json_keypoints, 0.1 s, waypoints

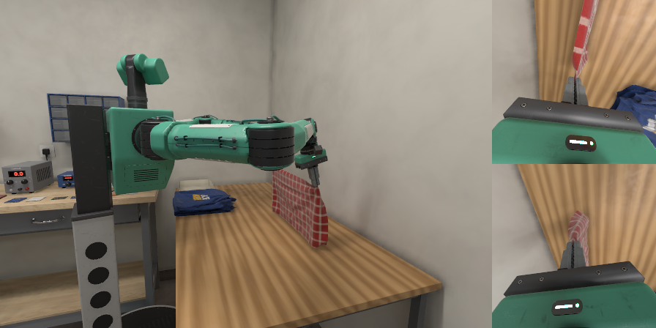R 595 -445 276, 26 -8 -96, -92 28 -28, 3. L 723 -40 264, 27 -7 -96, -92 28 -28, 3. Base. Camera -98 -1018 477, 54 83 -15, 84 -55 1
{"right": {"points": [563.7, -435.4, 391.6, 605.9, -448.4, 279.5, 585.0, -442.0, 273.2]}, "left": {"points": [690.2, -30.8, 379.3, 712.2, -36.4, 260.9, 733.0, -42.8, 267.2]}, "base": [0.0, 0.0, 0.000]}

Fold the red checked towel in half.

{"right": {"points": [533.7, -427.5, 368.6, 573.9, -439.1, 255.4, 550.3, -431.8, 249.1]}, "left": {"points": [661.2, -21.0, 358.2, 678.9, -26.0, 239.1, 700.5, -32.6, 244.8]}, "base": [-0.2, 0.0, 0.000]}
